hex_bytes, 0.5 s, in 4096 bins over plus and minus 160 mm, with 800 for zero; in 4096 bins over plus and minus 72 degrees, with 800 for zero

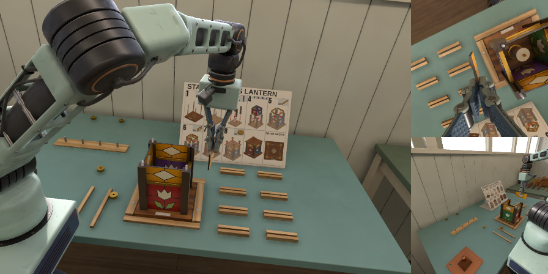R 56 411 652, 0 100 1, -98 0 22, 3. Base. Camera 657, 4 51 86, 100 -8 0

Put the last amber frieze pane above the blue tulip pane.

7D490E7617FD7FE72AFF8800800800
